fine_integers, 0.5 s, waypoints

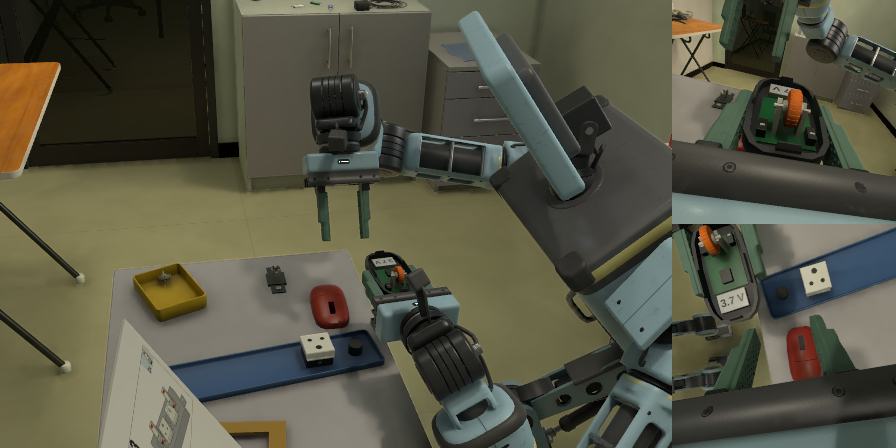R 557 23 173, -2 50 -86, 100 6 1, 49. L 501 100 137, 14 -99 0, -99 -14 -2, 60. Camera 732 998 734, -14 -86 -48, -99 15 3
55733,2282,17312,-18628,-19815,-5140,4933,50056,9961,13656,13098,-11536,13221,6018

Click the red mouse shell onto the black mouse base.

57260,-2148,5917,-19231,-19324,-5339,8118,50051,9983,13696,13098,-11532,13220,5019
